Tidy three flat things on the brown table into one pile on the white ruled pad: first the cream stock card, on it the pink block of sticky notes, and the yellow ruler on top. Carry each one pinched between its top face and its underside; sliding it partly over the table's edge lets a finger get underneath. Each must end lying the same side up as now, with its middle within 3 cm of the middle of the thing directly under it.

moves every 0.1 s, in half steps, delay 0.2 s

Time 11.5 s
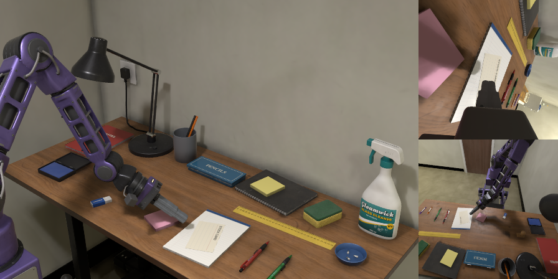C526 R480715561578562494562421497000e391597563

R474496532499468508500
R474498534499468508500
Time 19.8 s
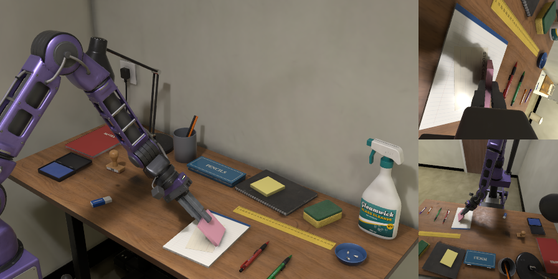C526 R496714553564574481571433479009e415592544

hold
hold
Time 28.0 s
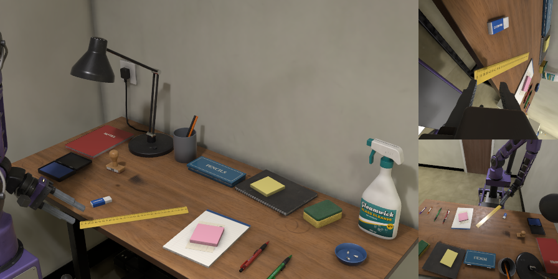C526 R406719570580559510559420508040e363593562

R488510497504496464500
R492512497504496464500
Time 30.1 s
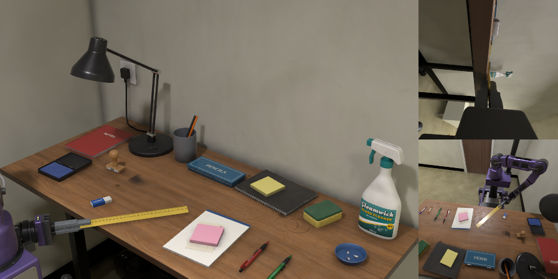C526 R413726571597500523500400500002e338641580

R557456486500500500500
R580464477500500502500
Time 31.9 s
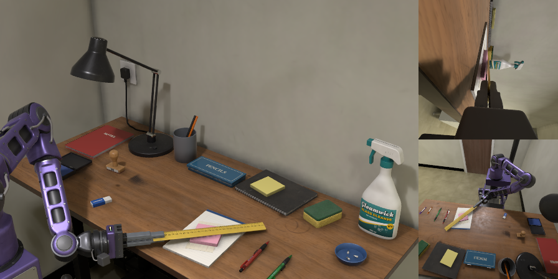C526 R467720545597507522507400501002e376654588

hold
hold
hold
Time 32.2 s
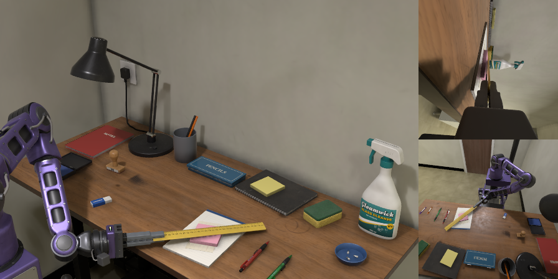C526 R467720545597507523507400501010e377654588

R488500497
R468500492
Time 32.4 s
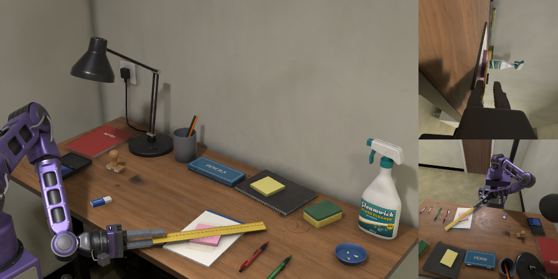C526 R467720545597507522507400501018e377654588

R450498493498502500500
R436494496498508500500
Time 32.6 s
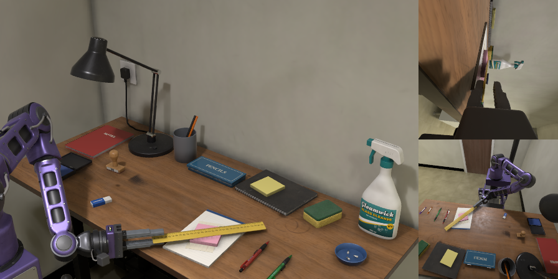C526 R466720545597507522507400501018e375655588

R433488505500516500500
R443482518500524500500
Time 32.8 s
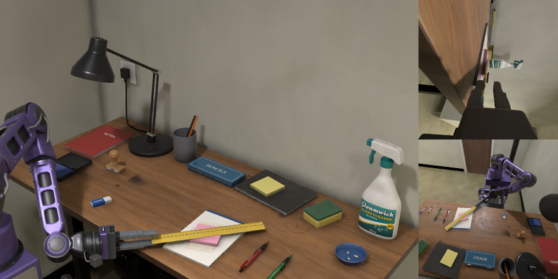C526 R459720544597507521507400502018e370652588

R450478527500528500526
R452478527500530500500
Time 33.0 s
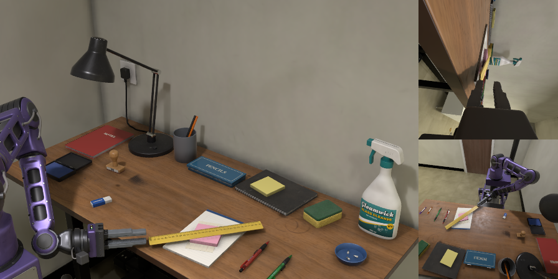C526 R452718545599507515507400501018e366642587

R465484520500522500500
R483492511
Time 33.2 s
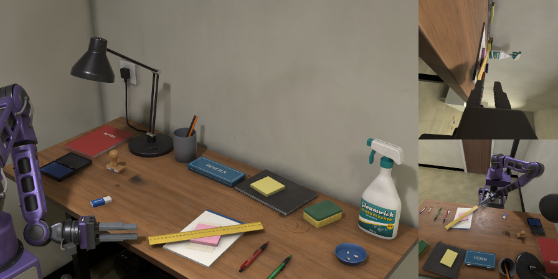C526 R447715548600507504507400501033e364632584

R498498502500502500500
hold
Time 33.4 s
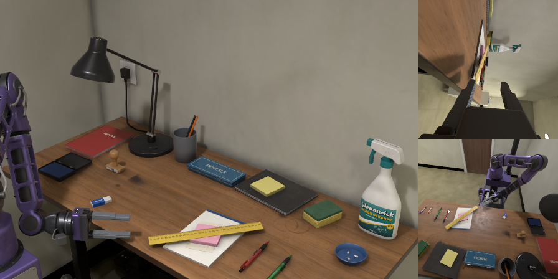C526 R444714550600507497507400500044e363629583

hold
hold
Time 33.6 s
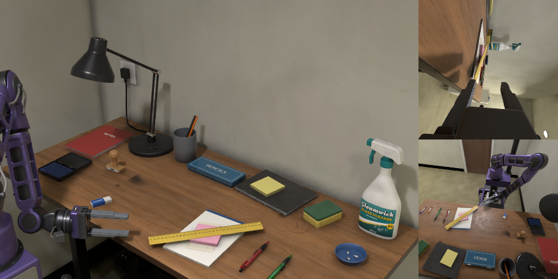C526 R444714550600507496507400500044e363628583

hold
hold
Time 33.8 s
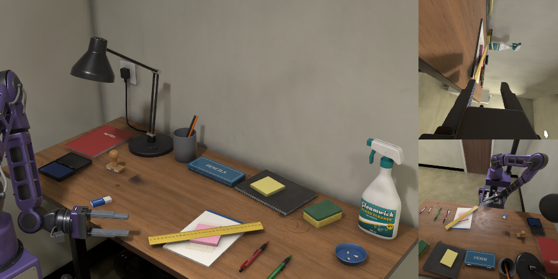C526 R444714550600507496507400500044e363628583

hold
hold
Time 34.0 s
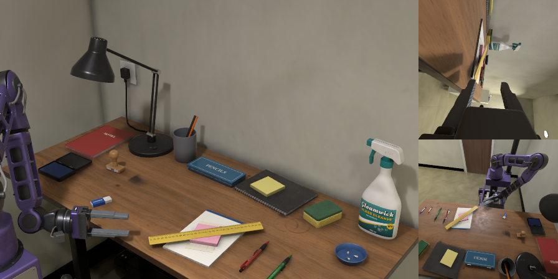C526 R444714550600507497507400500044e363628583

hold
hold
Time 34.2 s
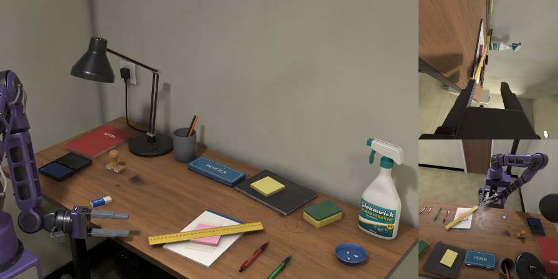C526 R444714550600507497507400500044e363628583

done
